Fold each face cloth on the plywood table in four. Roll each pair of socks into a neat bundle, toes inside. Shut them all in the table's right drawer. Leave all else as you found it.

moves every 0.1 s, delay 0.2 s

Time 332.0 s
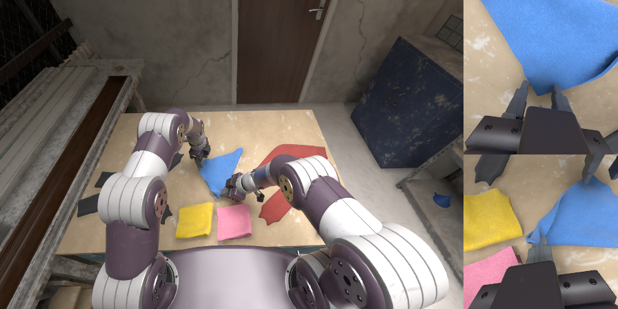C552 R490683344441579516520495598003e536581296 L467684385501600506470506405044e460581329 E500552

L501509499497501501500
L501509499497501500500
L500508498498501500500
L500506498499501500500
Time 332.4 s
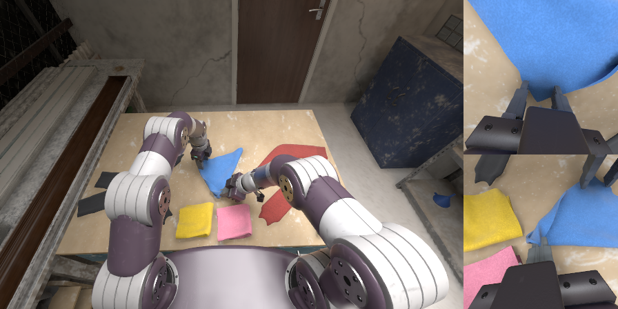C552 R490683344441579516520495598003e536581296 L467689385499600502468502405044e461586331 E500552

hold
hold
L500505499500500500490
L500505498500500500490
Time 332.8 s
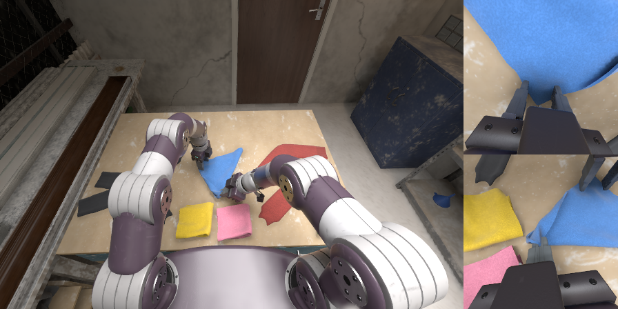C552 R490683344440579516520495598003e536581297 L467690385499600499467499406044e461588333 E500552

L500505498500500500490
L500505499501500500494
hold
hold
